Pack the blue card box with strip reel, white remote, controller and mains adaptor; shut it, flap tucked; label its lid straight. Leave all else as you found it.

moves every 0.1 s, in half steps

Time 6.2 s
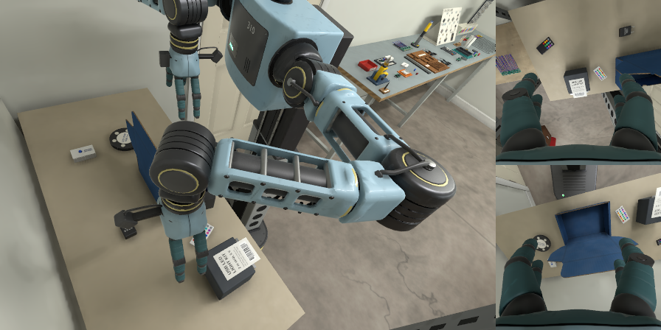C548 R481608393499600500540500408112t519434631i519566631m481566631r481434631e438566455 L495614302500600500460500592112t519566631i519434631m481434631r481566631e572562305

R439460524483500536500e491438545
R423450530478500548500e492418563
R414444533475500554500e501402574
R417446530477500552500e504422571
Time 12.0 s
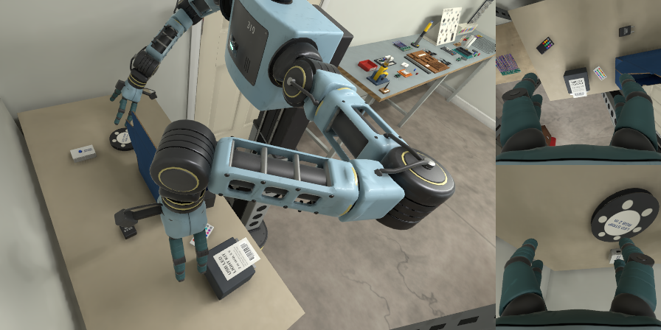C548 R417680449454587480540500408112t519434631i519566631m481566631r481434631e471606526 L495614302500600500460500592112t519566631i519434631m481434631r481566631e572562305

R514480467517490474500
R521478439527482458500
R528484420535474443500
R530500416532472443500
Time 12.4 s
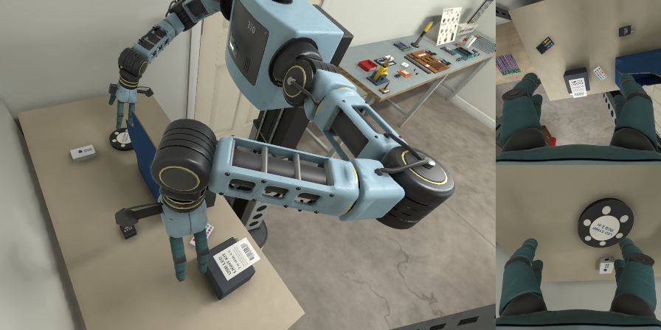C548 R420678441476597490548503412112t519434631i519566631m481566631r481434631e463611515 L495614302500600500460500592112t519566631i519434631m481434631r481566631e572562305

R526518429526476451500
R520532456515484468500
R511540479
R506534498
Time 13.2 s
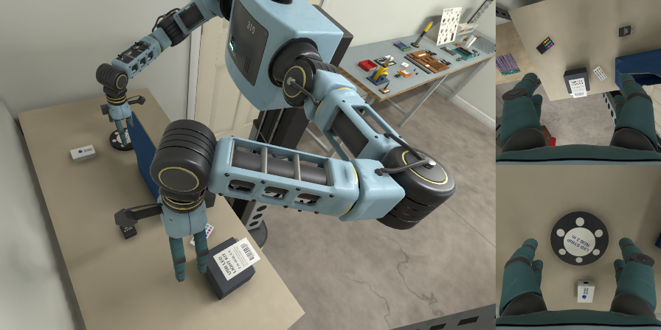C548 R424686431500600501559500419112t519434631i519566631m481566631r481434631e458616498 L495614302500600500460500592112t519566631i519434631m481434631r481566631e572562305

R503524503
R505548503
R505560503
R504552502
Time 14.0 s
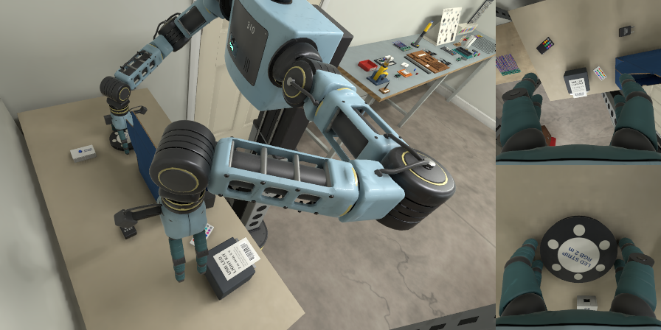C548 R425697431500600500558500419112t519434631i519566631m481566631r481434631e460619495 L495614302500600500460500592112t519566631i519434631m481434631r481566631e572562305

Rt500512500i500488500m500488500r500512500
Rt500512500m500488500r500512500
Rt500502500i500495501m500495501r500505501
Rt500505502i500489503m500488503r500511503
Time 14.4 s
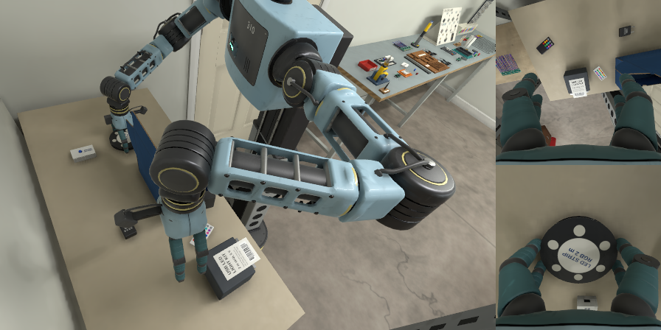C548 R425697431500600500558500419101t519441631i519559631m481560631r481441631e460619495 L495614302500600500460500592112t519566631i519434631m481434631r481566631e572562305

Rt500511503i500479504m500479504r500519504
Rt500513503m500478504r500521504
hold
Ri500481503m500480503
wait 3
R500478503
R503456503
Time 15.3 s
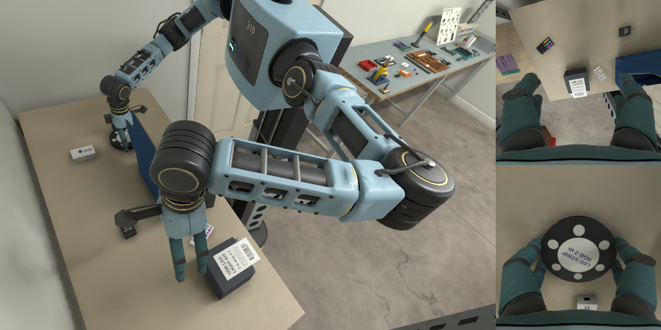C548 R425695431500600501559500419098t519443632i519557632m481558632r481442632e460619495 L495614302500600500460500592112t519566631i519434631m481434631r481566631e572562305

R516442500
R534440497
R565436486
R590430475
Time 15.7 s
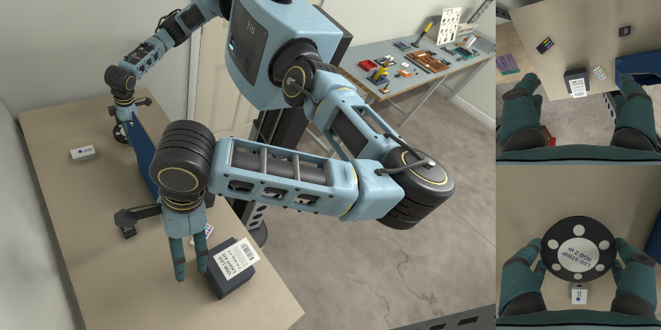C548 R432683429500600500558501419098t519443632i519557632m481558632r481442632e460617499 L495614302500600500460500592112t519566631i519434631m481434631r481566631e572562305

R606430460
R613436446
R612446431
R609456415
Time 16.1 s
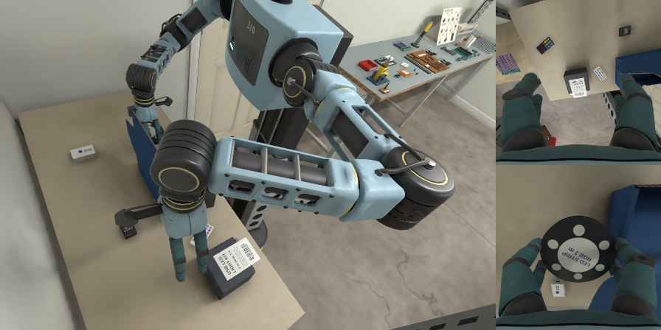C548 R451672419499600500558501419098t519443632i519557632m481558632r481442632e461620496 L495614302500600500460500592112t519566631i519434631m481434631r481566631e572562305

R600468402
R592482393
R581498389
R571510393
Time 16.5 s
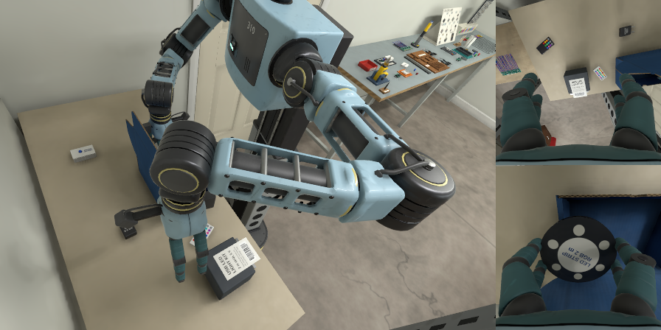C548 R467670399500600501558501419098t519443632i519557632m481558632r481442632e464625477 L495614302500600500460500592112t519566631i519434631m481434631r481566631e572562305

R555516412
R538516434
R521510466
R508504488
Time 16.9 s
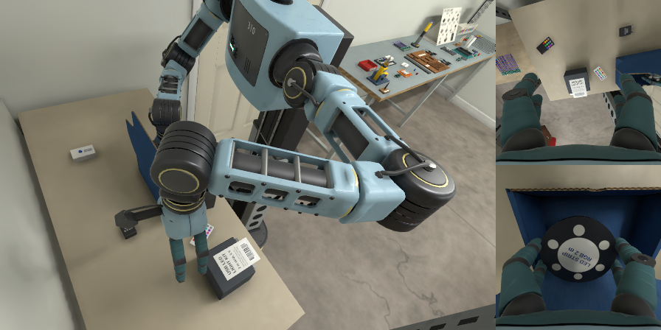C548 R473673388500600501558501419098t519443632i519557632m481558632r481442632e468626464 L496614302500600500460500592112t519566631i519434631m481434631r481566631e572562305

hold
hold
hold
R500522503
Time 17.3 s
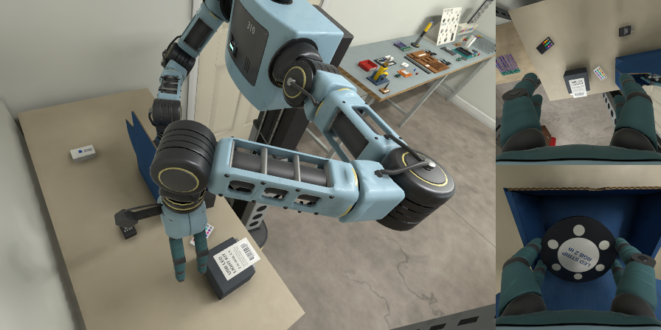C548 R473673387500600500558500419098t519443632i519557632m481558632r481442632e468626463 L495614302500600500460500592112t519566631i519434631m481434631r481566631e572562305

R501548504
R501572504
R501580504
R501576504
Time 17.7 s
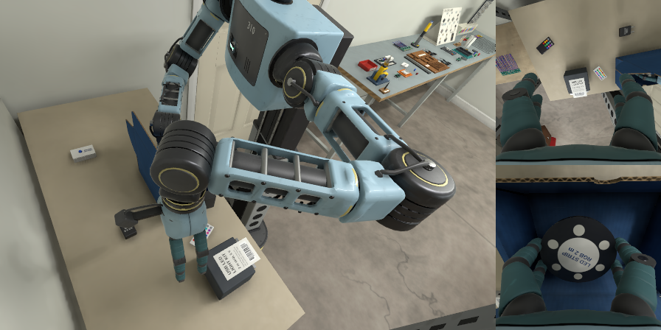C548 R473686388500600501558501419098t519443632i519557632m481558632r481442632e470627464 L495614302500600500460500592112t519566631i519434631m481434631r481566631e572562305

R501566504
R503552503
R501538502t499509502i501485503m501485503r501514503
R501522502t500503501i500495501m500495501r500505501
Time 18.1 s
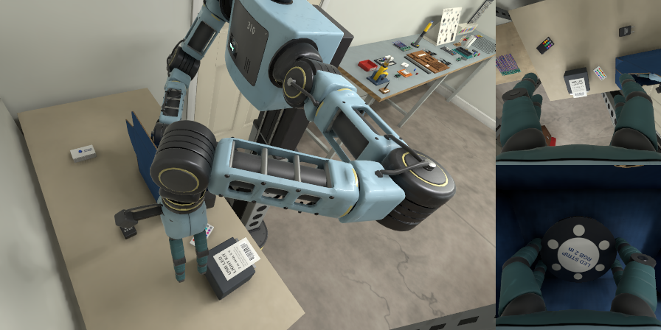C548 R473695388500600501558501419099t519442632i519558632m481558632r481442632e472628463 L495614302500600500460500592112t519566631i519434631m481434631r481566631e572562305

Rt500499500i500501500m500501500r500499500
Rt500497500i500503500m500503500r500497500
Rt500495500i500505500m500505500r500496500
Rt500494500i500506500m500505500r500495500
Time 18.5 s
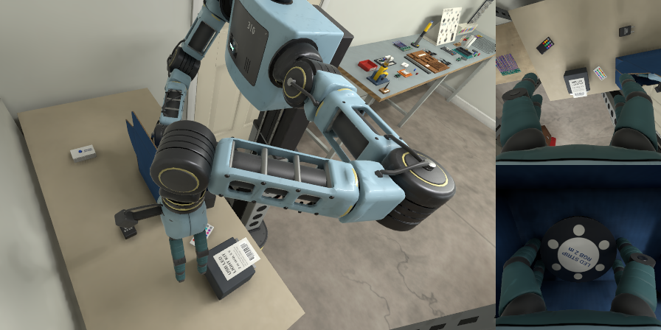C548 R473696388500600500558500419108t519438632i519562632m481562632r481438632e473628463 L495614302500600500460500592112t519566631i519434631m481434631r481566631e572562305

Rm500504500
Ri500503499r500497499
hold
Rt500499499
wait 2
L506526500t500495500i500505500m500505500r500495500
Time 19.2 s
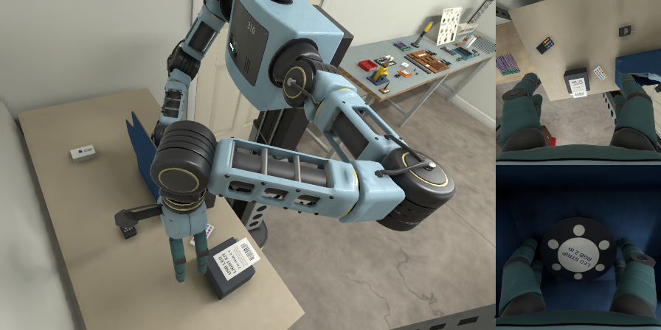C548 R473696388500600500558500419112t519434631i519566631m481566632r481435631e473628463 L495614302500600500460500592112t519566631i519434631m481434631r481566631e572562305

R500500503 L509560498t500489500i500511500m500511500r500489500
L513598494t500488500i500512500m500512500r500488500
L516624491t500489500i500511500m500511500r500489500
L518640490t500489500i500511500m500511500r500489500
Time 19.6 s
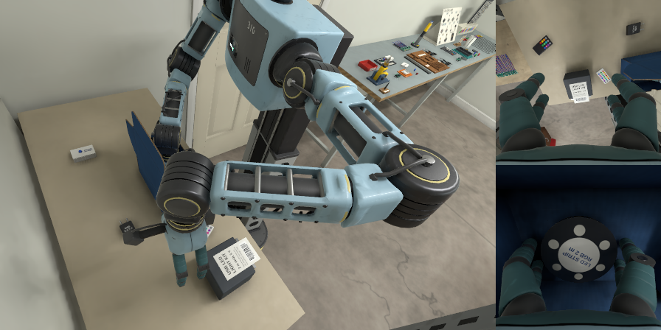C548 R473696388500600500558500419112t519434631i519566631m481566632r481434631e473628463 L497629300500600500460500591092t519553631i519446631m481446631r481554631e572561305

L518648490t500489500i500511500m500511500r500489500
L518650490t500489500i500511500m500511500r500489500
L519650491t500499500i500505500m500505500r500495500
L519646491t500494500i500510500m500510500r500490500
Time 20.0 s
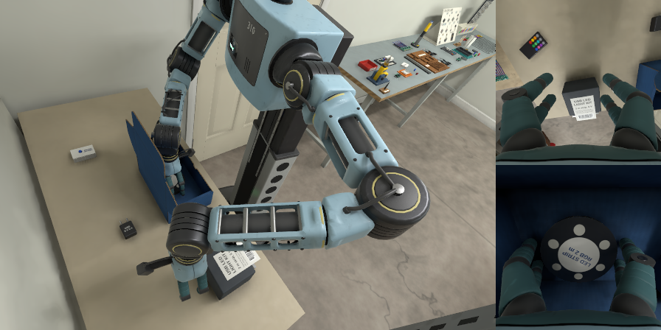C548 R473696388500600500558500419112t519434631i519566631m481566632r481434631e473628463 L500653298500600501460499592070t519542631i519456631m481456631r481544631e571573305

L519638491t500496500i500504500m500504500r500496500
L515614492i500504500m500504500r500496500
L510584496t500493499i500511499m500511499r500489499
L506548500t500485498i500524496m500524496r500476496
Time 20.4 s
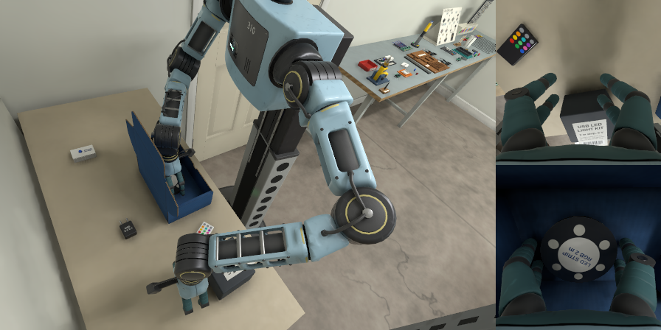C548 R473696388500600500558500419112t519434631i519566631m481566632r481434631e473628463 L503678296500600501460499591058t519537631i519463631m481463631r481537631e570588307

Lt500501500i500499500m500499500r500501500
hold
L501498502i500487501m500487501r500513501
hold
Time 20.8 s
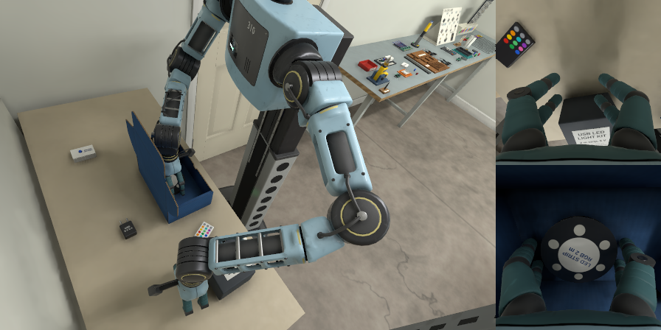C548 R473696388500600500558500419112t519434631i519566631m481566632r481434631e473628463 L503681296500600500460500592056t519537631i519465631m481465631r481535631e570590308

hold
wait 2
L501496504
hold
hold
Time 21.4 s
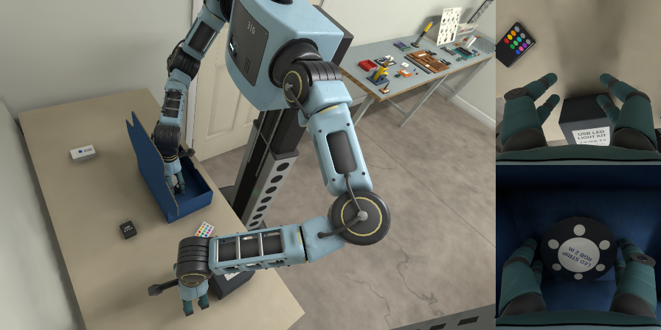C548 R473696388500600500558500419112t519434631i519566631m481566632r481434631e473628463 L503680296500600500460500592060t519538631i519462631m481462631r481538631e570589308

L501498502
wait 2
L498498504501500502500
L492498515505496506500
L477498534515490514500
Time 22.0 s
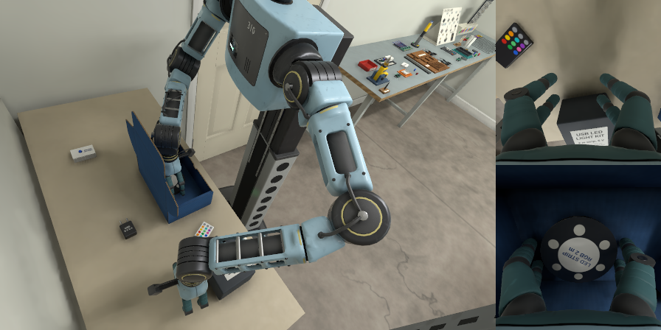C548 R473696388500600500558500419112t519434631i519566631m481566632r481434631e473628463 L502680297498600502459497591060t519538631i519462631m481462631r481538631e570589308

L456496559525480523500
L435490581539470532500e498504501
L414476596551458540500e497502500
L395458602562444547500e497502500
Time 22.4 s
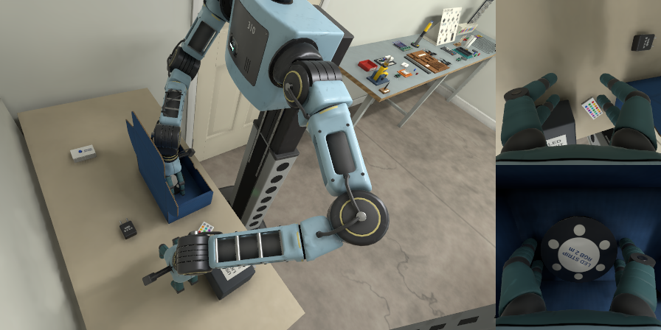C548 R473696388500600500558500419112t519434631i519566631m481566632r481434631e473628463 L489678312476594524445466577060t519538631i519462631m481462631r481538631e570590308

L382438596570430550500e500506503
L376420577578414549500e500506503
L376410547585400545500e501510504
L386410509588390537500e500510503
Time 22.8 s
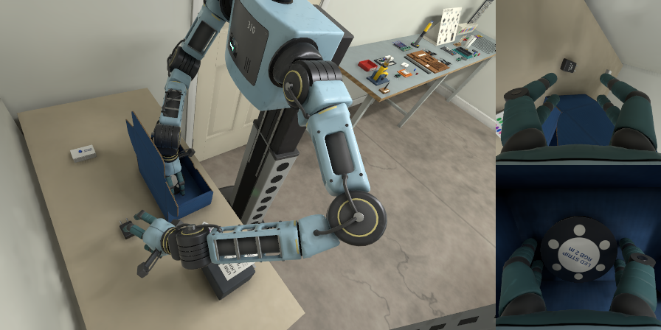C548 R473696388500600500558500419112t519434631i519566631m481566632r481434631e473628463 L469666325440569539435429526060t519538631i519462631m481462631r481538631e570591308

L406424471590380527500e501510504
L430450439591374513500e501510504
L464484420591372500500e500512506
L497520418587376487500e500514506
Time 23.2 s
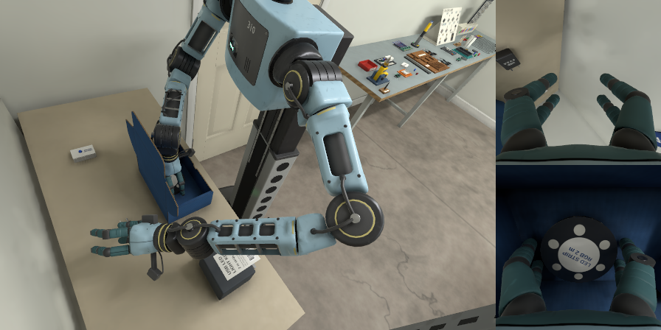C548 R473696388500600500558500419112t519434631i519566631m481566632r481434631e473628463 L454655313411546508462438431060t519538631i519462631m481462631r481538631e570592308

L532554427581382474500e501512504
L559576449576392465500e501512504
L577584472568404459500e500508503
L584582496559418459500
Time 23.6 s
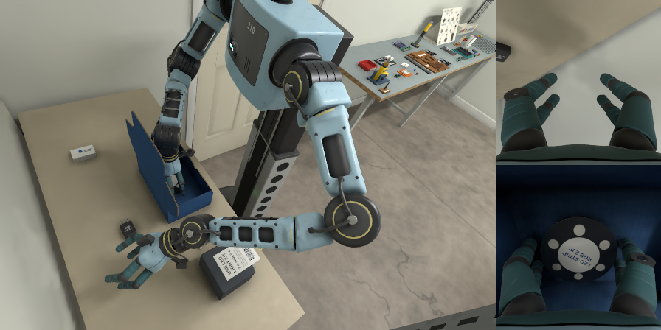C548 R473696388500600500558500419112t519434631i519566631m481566632r481434631e473628463 L465669303429567480510481402060t519538631i519462631m481462631r481538631e570594309

L584572514551434458500
L574558523542448463500
L558542524530462471500
L538526520520478480500
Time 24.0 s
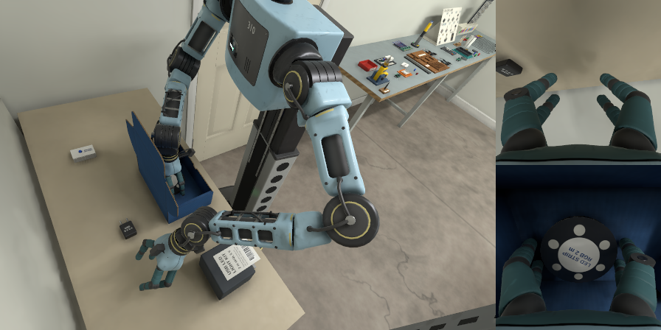C548 R473696388500600500558500419112t519434631i519566631m481566632r481434631e473628463 L477679306451585479537499407060t519538631i519462631m481462631r481538631e570594309

L522512513509490489500
hold
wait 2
L500498503
R501496502 L503496503502498499500
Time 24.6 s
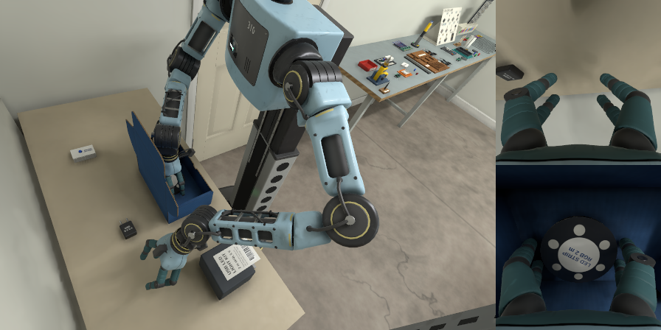C548 R473696388500600500558500419112t519434631i519566631m481566632r481434631e473628463 L479681307454587480540500408060t519538631i519462631m481462631r481538631e570594309

R501472502 L523486511506490495500
R501444502 L550474520515480490500
R500412503 L582460539525468483500
R500396503t500503500i500497500m500497499r500503500 L605450557533456477500
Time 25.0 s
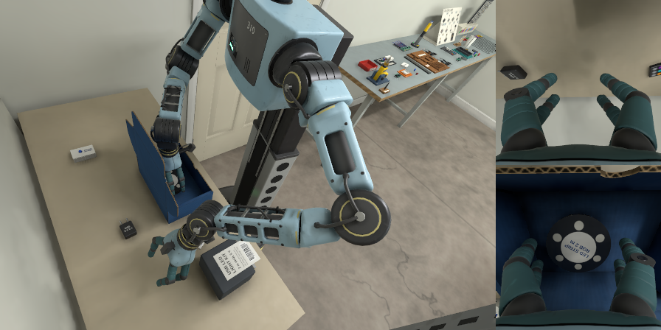C548 R473690388500600500558500419112t519434631i519566631m481566632r481434631e471627464 L484678309459589482547504412060t519538631i519462631m481462631r481538631e572586307

R496406511t500505502i500494502m500494502r500506502 L612450580535446470500
R489428523498500501500t500504500i500496500m500497499r500503500 L607458598533442465500
R470450553498502504500t500505500i500496500m500496500r500504500 L578478613531442465500
R451460583497502505500t500508499i500493499m500493499r500507499 L547498621528444465500
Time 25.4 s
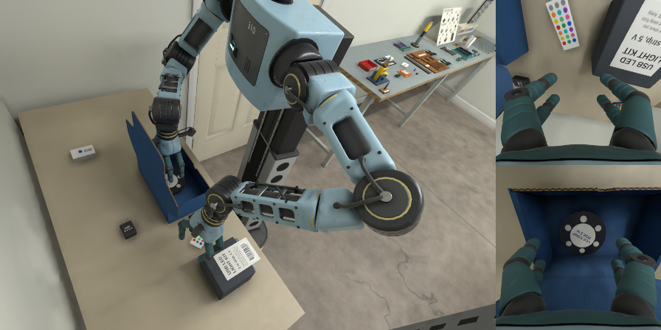C548 R471673391499600499558500419106t519439631i519561632m481561632r481439632e467626468 L505670325483598492577508437060t519538631i519462631m481462631r481538631e573573305

R430470609494502508500t500511499i500489499m500490499r500510499 L513520606520454469500
R420478621495502510500t500512500i500489500m500490500r500510500 L492532582513466475500
R410486622494502511500t500512500i500489500m500489500r500511500 L485542550508480485500
R400494617494502511500t500512500i500488500m500489500r500511500 L490546525
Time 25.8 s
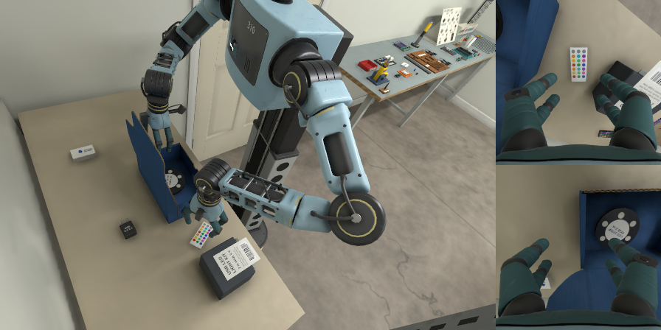C548 R458669411493600495557500418081t519453631i519549631m481550631r481450631e463622490 L506675341500600500590500457060t519538631i519462631m481462631r481538631e571594310

R388502603494502511500t500505500i500490500m500489500r500511500 L497536508
R378510586495502510500t500505500i500496500m500496500r500504500
R366518551497502508500i500496500m500496500r500504500
R360524516498502507500t500504500i500496500m500497500r500503500
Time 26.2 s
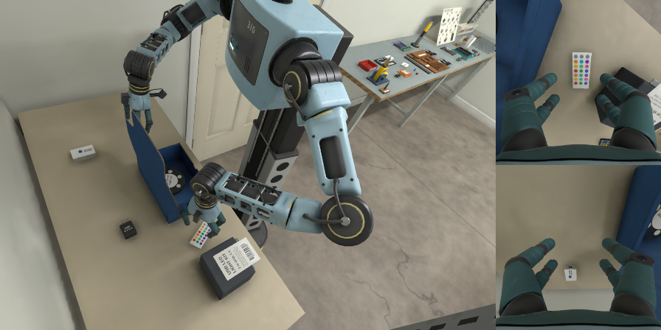C548 R436670427488599492556500417065t519460631i519541631m481542631r481458631e460614506 L506679342501600500591500458060t519538631i519462631m481462631r481538631e571598311

R361526475t500501500i500498500
R368526443498500504500t500504500i500494500m500494500r500506500
R382524420t500499500i500500499m500499500r500501500
R397522410i500501500
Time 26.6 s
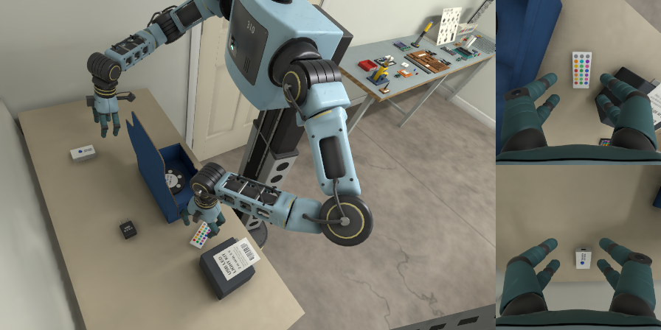C548 R412675420487599491556500417057t519463631i519537631m481537631r481463631e454614493 L506680342501600500591500458060t519538631i519462631m481462631r481538631e571598311

R424520420i500502500
R449520439
R471528464
R486534481 L503498503
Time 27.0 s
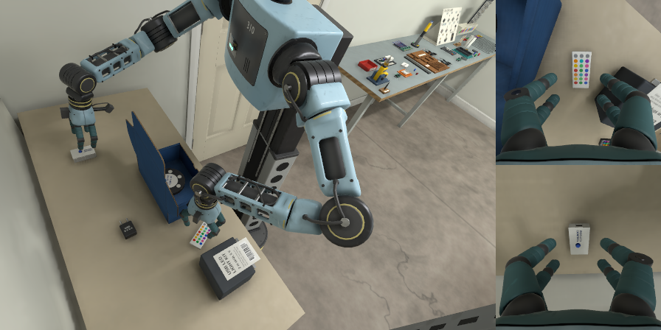C548 R400679409486599491556500417061t519461631i519539631m481538631r481462631e451613476 L506680341500600500591500458060t519538631i519462631m481462631r481538631e571598311

R496528493
R500514497
hold
hold
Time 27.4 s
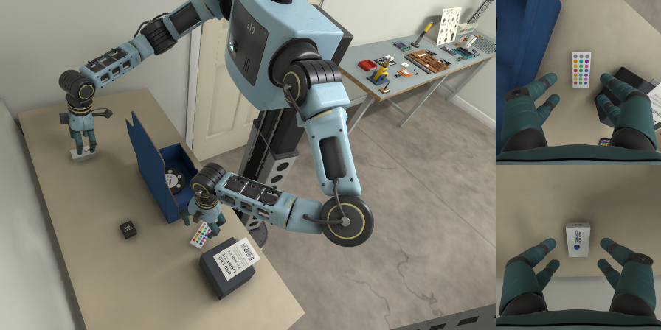C548 R399683407486599491556500417061t519461631i519539631m481538631r481462631e451613473 L506679342500600500591500458060t519538631i519462631m481462631r481538631e571597311

hold
L503524503
L504550505
L504570505
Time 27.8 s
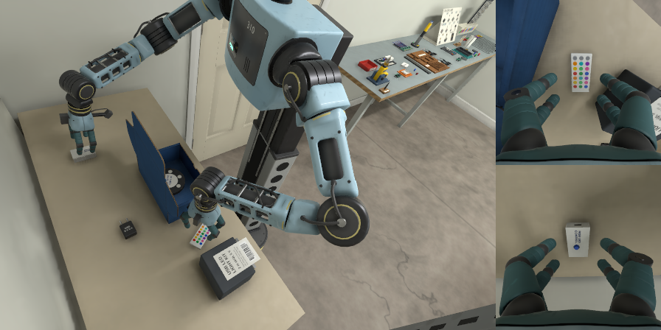C548 R399683407485599491556500417061t519461631i519539631m481538631r481462631e451613473 L506685342501600501591500458060t519538631i519462631m481462631r481538631e571600312

L504572505
L503562503
L503550503
L501530502
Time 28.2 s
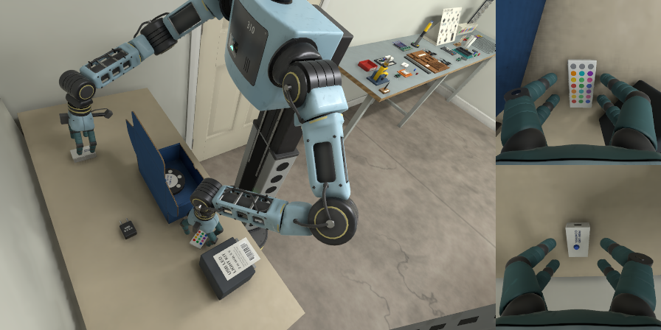C548 R399683407485599491556501417061t519461631i519539631m481538631r481462631e451613473 L506696342501600501591500458060t519538631i519462631m481462631r481538631e570606316

hold
hold
Lt500494500i500506500m500506500r500494500
Lt500488500i500512500m500512500r500488500
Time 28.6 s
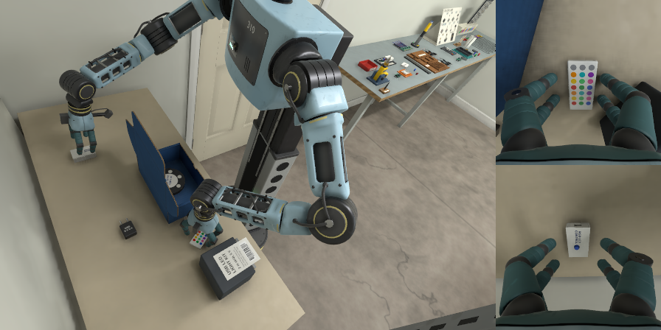C548 R399683407485599491556500417061t519461631i519539631m481538631r481462631e451613473 L506697342500600500591500458057t519537631i519464631m481463631r481537631e570607317

hold
Lt500488500i500512500m500512500r500488500
Lt500488500i500512500m500512500r500488500
Lt500487500i500512500m500512500r500488500
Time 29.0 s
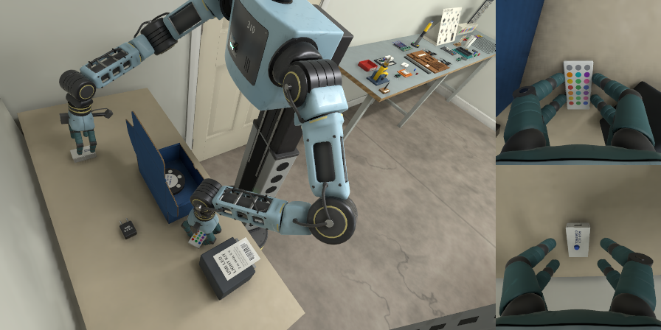C548 R399683407485598491556500417061t519461631i519539631m481538631r481462631e451613473 L506696342500600500591500458036t519526632i519473632m481474632r481526632e570607317

Lt500498499i500503499m500501499r500498499
Lt500496498i500508497m500506498r500494498
Lt500492496i500514495m500512496r500489496
Lt500490497i500515495m500514496r500486496
hold
Lt500491498
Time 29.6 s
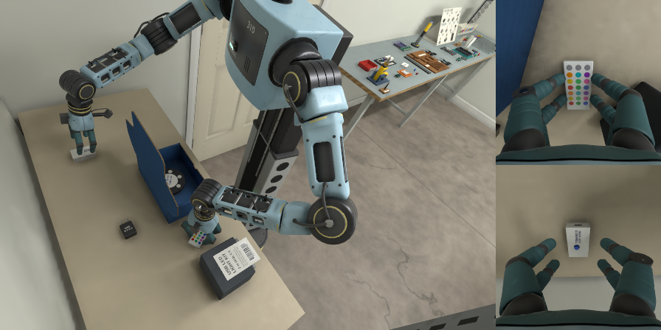C548 R399683407485599491556500417061t519461631i519539631m481538631r481462631e451613473 L506696342500600500591500458035t519525631i519474631m481475631r481526631e570607317

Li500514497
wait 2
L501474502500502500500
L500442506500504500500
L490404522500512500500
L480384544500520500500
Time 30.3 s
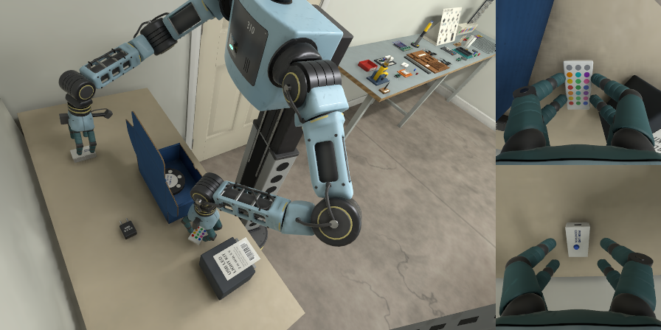C548 R399683407486599491556501417061t519461631i519539631m481538631r481462631e451613473 L506688343500600500590500455035t519525631i519474631m481475631r481526631e570603314

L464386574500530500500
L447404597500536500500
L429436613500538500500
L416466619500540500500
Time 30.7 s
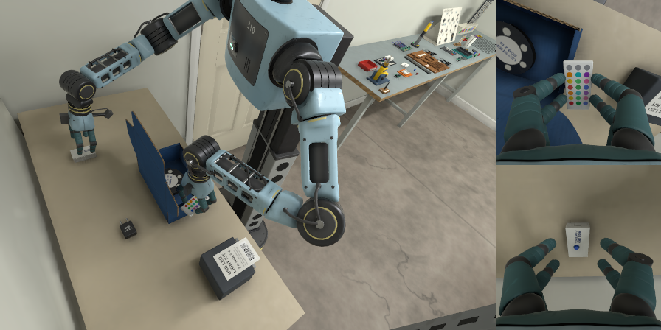C548 R399683407485599491556501417061t519461631i519539631m481538631r481462631e451613473 L497671358500600500579500439028t519522630i519478631m481478630r481522630e561610317

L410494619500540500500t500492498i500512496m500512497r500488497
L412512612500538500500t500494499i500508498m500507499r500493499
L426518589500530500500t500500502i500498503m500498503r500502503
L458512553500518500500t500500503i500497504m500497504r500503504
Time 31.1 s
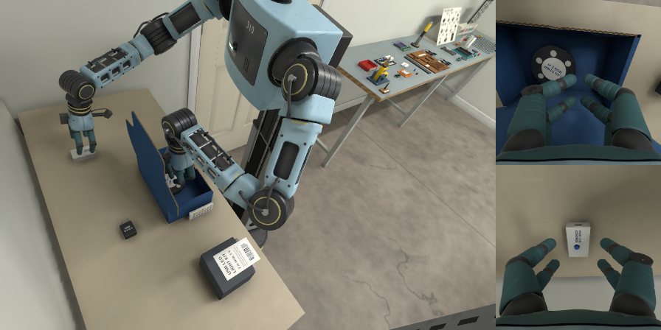C548 R399683407486599491556500417061t519461631i519539631m481538631r481462631e451613473 L482672378501600500563499422008t519514629i519490628m481489628r481511628e541624330

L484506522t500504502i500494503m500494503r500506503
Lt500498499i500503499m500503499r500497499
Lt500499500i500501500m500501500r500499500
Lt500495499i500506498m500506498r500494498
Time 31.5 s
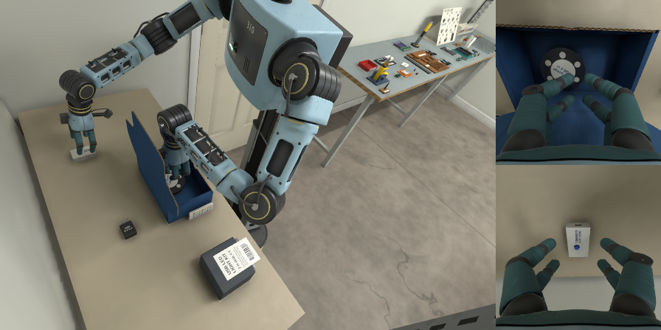C548 R399683407485599491556500417061t519461631i519539631m481538631r481462631e451613473 L480673381501600500560499420011t519515630i519487630m481487630r481513630e538624333

Lt500494498i500509497m500509497r500491497
Lt500500501i500498501m500499501r500501501
L506498498500506500500t500510501i500488502m500488502r500512502
L519490486503526503500t500517502i500480503m500480503r500520503
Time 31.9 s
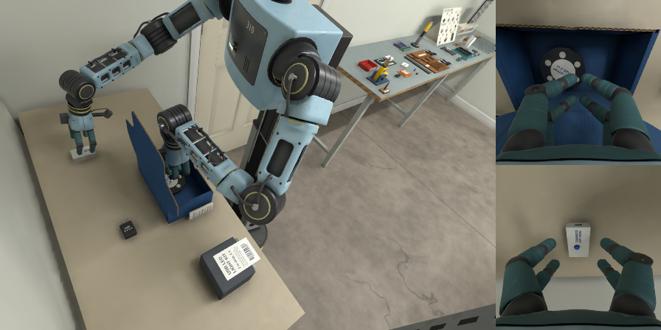C548 R399683407486599491556500417061t519461631i519539631m481538631r481462631e451613473 L480673381501600500560499420010t519514631i519488630m481488630r481512630e538624332

L535484470505548506500t500507500i500491501m500491501r500509501
L544480459509572511500t500513500i500485500m500485500r500515500
L547480453511586512500t500505500i500494500m500494500r500506500
L550486451508592515500t500516500i500483500m500483500r500517500
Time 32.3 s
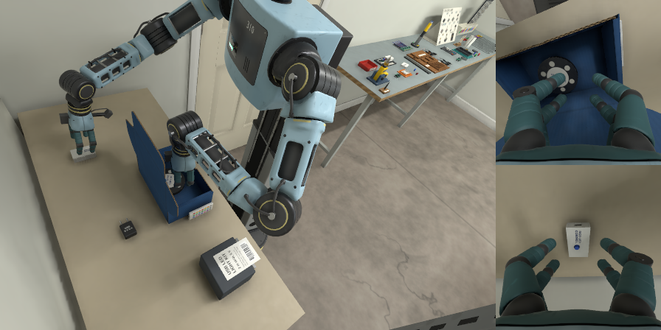C548 R399683407486599491556500417061t519461631i519539631m481538631r481462631e451613473 L485670375497600504531505405037t519527631i519474631m481474631r481526631e546617321

L554494450506594516500t500505500i500494500m500495500r500505500
L561504449506596519500t500514500i500485500m500485500r500515500
L566512445504596520500t500522500i500477500m500477500r500522500
L573522441503594521500t500522500i500476500m500476500r500524500
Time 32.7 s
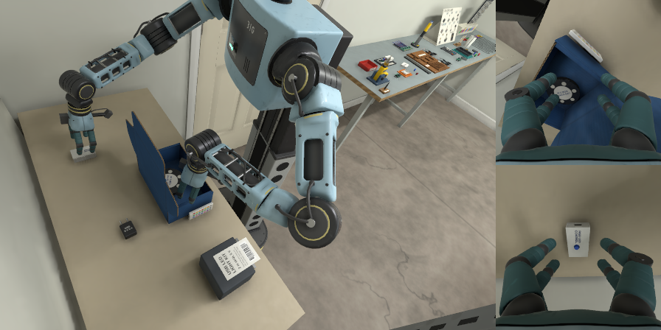C548 R399683407486599491556500417061t519461631i519539631m481538631r481462631e451613473 L496670364490599513465509407071t519544632i519457632m481457632r481543632e560600310

L576530441501592523500t500516499
L569534448501580523500r500509499
L557538458499564520500
L530542479499538511500t500501500
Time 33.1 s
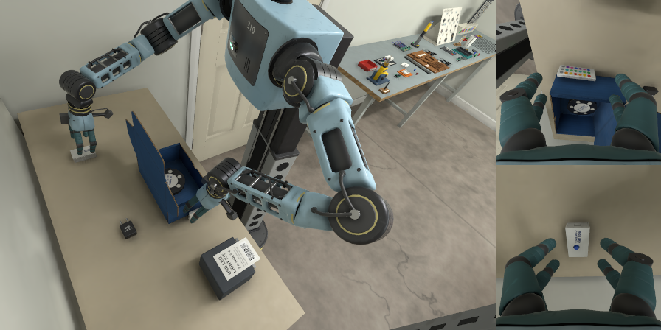C548 R399683407485599491556501417061t519461631i519539631m481538631r481462631e451613473 L508676355486597520424502436103t519560631i519441632m481441632r481559631e570584306

L510544496500518506500
L500530506
L500514506
hold
